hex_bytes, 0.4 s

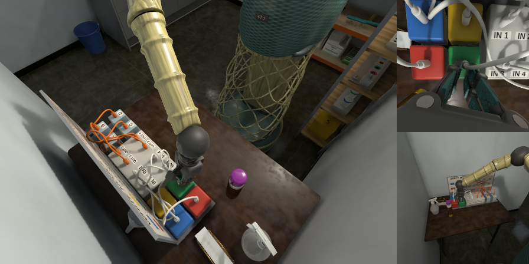R -76 689 219, -19 98 -11, -50 0 87, 15. Base. Camera 801, -3 86 51, 100 4 0

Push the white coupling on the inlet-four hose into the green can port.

8117F67A68097F9801C49800800800
